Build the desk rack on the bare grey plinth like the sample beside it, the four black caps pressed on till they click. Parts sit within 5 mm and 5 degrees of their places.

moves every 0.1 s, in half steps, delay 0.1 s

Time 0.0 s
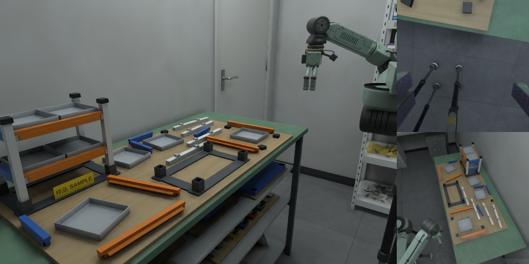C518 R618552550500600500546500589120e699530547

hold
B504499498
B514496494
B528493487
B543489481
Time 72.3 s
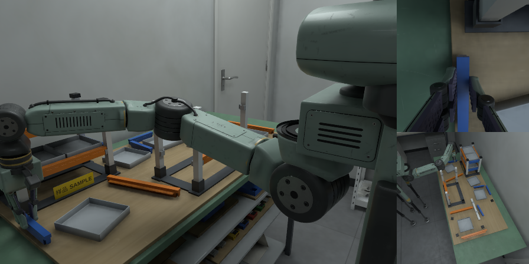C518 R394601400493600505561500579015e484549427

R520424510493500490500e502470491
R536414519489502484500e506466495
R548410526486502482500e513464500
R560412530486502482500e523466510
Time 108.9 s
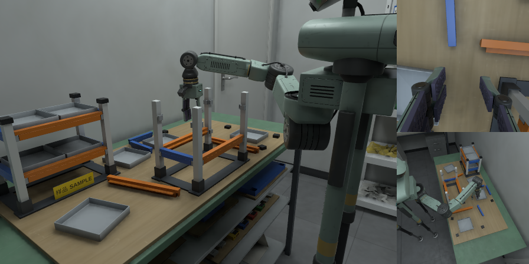C518 R494583554504600506585499447046e579539532

R539540594503496500500e515526506
R537538590e511526506
R535538584503496500500e506522505
R529534572e502518504
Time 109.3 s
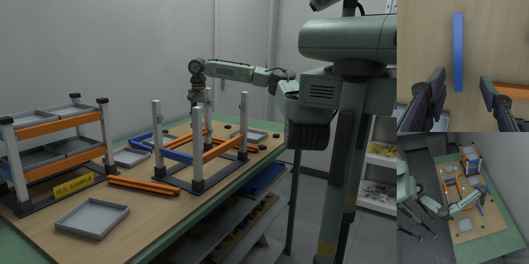C518 R502591573504600506586500450046e582544534

R522528551
R512518531
R505508514
hold
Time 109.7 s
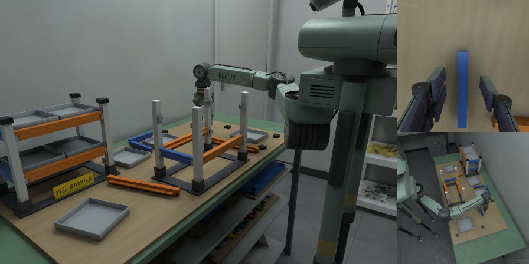C518 R507597584504600507587500451046e582548535

hold
hold
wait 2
R500498497
hold
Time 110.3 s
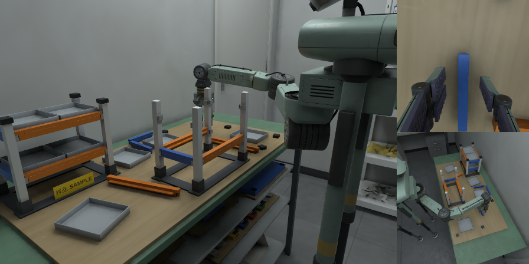C518 R507597585504600507587500451046e582548535

hold
hold
R502516501500500500483
R503530502500502500500
R503536502
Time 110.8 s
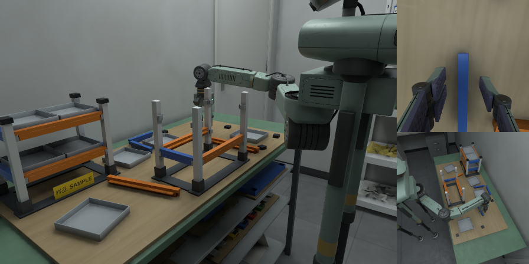C518 R507600585504600507587500450040e582549535

R502526501
R500514500
hold
hold
